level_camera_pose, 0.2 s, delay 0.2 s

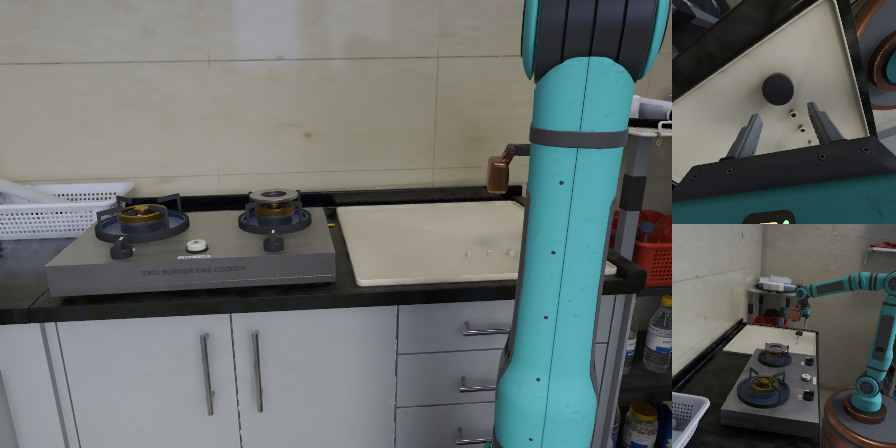R 430 329 1028, -1 100 1, -20 0 -98, 64. Camera 402, 0 30 95, 100 2 0
R608582507499600501480500402064

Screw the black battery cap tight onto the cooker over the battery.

R613586507499600500484500401064
